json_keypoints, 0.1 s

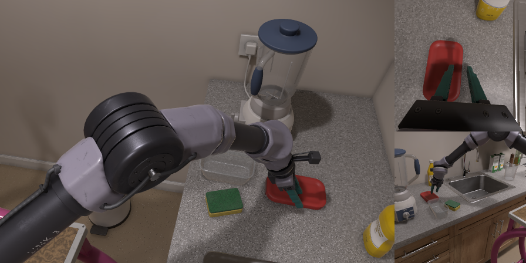R 850 386 46, 49 0 -87, 0 -100 0, 32. Camera 647 -108 830, -11 65 -75, 98 17 1
{"arm": {"points": [791.0, 386.3, 150.4, 849.5, 412.7, 45.6, 849.6, 360.2, 45.6]}}

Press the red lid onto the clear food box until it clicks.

{"arm": {"points": [790.7, 386.4, 140.4, 849.3, 413.0, 35.7, 849.5, 360.5, 35.7]}}
